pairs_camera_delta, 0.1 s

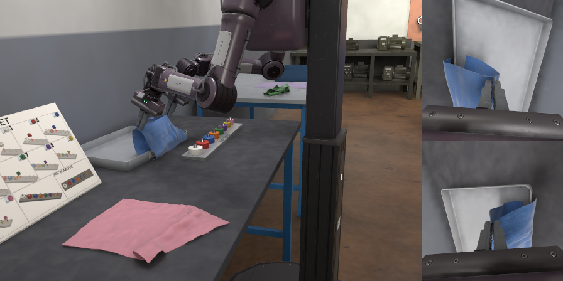R -175 -109 1693, -38 82 43, 83 51 -24, 4. L -260 -55 1516, -38 82 43, -83 -51 24, 4. Base. Camera 1280, -3 -96 -28

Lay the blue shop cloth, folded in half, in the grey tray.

R: position x=-30 y=+20 z=+20 rotation rx=-0.7 ry=+0.4 rz=-1.4 grip=+1 | L: position x=-30 y=+20 z=+20 rotation rx=-0.9 ry=+1.0 rz=-1.7 grip=+2 | base forward=+0 left=+0 turn_left=+0.0
